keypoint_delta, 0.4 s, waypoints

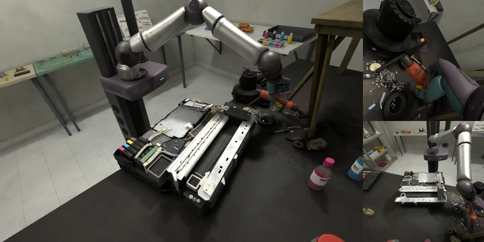R 375 491 708, 15 98 -15, 62 3 78, 27, tips 16 18 124, 14 74 125, 7 45 63, -10 43 56, -22 42 51. Base. Camera 583, -7 63 78, 99 11 0

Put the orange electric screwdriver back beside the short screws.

R501561508528495502505495482t500525494i504476493m500500500r500500500l500500500 B500500500
